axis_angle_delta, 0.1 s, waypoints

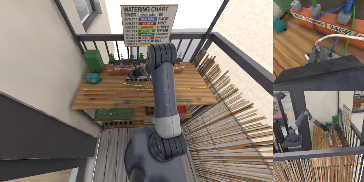R 650 188 72, 50 49 -71, 69 -72 0, 11. Base. Camera 14 150 697, 58 -3 -81, -4 -100 0

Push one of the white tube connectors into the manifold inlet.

position: -0.1 0.0 -0.5; rotation: -0.39 0.21 0.90 0.3; gripper: 0.0
base: 0.0 0.0 0.0
